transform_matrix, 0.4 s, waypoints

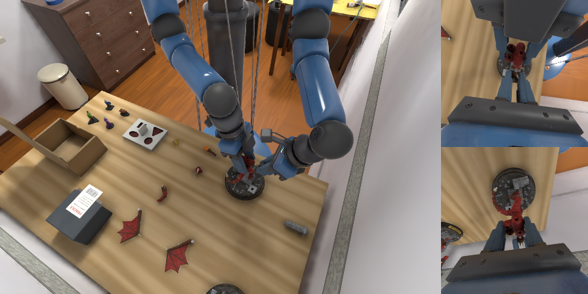R 486 35 141, 18 29 -94, -85 52 0, 40. L 509 85 148, -23 -43 -87, -86 50 -2, 15. Base. Camera 801 -22 687, -56 -2 -83, 2 100 -4
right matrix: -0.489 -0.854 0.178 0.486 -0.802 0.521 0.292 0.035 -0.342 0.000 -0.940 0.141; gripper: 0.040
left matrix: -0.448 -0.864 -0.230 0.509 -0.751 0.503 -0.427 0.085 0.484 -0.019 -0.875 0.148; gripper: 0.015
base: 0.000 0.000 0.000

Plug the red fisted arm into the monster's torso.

right matrix: -0.489 -0.854 0.178 0.485 -0.802 0.520 0.292 0.035 -0.342 0.000 -0.940 0.141; gripper: 0.000
left matrix: -0.449 -0.864 -0.230 0.507 -0.751 0.504 -0.427 0.083 0.485 -0.019 -0.874 0.148; gripper: 0.000
